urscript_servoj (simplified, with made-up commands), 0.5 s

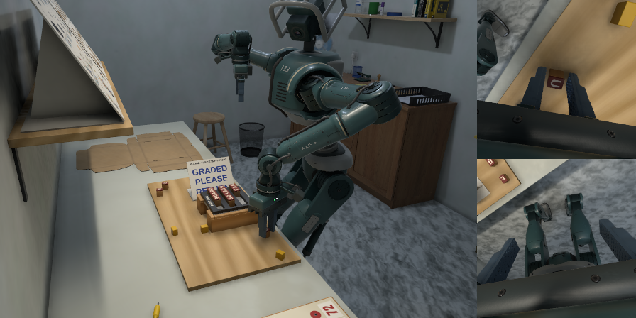R joints 105 24 -74 125 -66 99 -75, 272 -49 290, 0 0 -100, 0 -100 0, 110. L joints 57 109 -89 118 85 -58 -36, 234 502 36, 0 0 -100, 73 69 0, 29. Torso joints 385. Base. Camera 386 1398 628, -7 -92 -39, -100 7 1
right: servoj([1.8371, 0.4261, -1.2981, 2.1816, -1.1473, 1.7322, -1.3175])
right: rq_move(0)
left: servoj([0.9975, 1.9000, -1.5596, 2.0572, 1.4778, -1.0200, -0.6318])
left: rq_move(188)
set_torso([0.385])
set_base([0.000, 0.000, 0.0000])

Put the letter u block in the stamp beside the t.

right: servoj([1.8368, 0.4269, -1.2980, 2.1822, -1.1473, 1.7322, -1.3176])
left: servoj([1.0030, 1.9063, -1.5318, 2.0795, 1.4822, -1.0529, -0.6327])
left: rq_move(228)
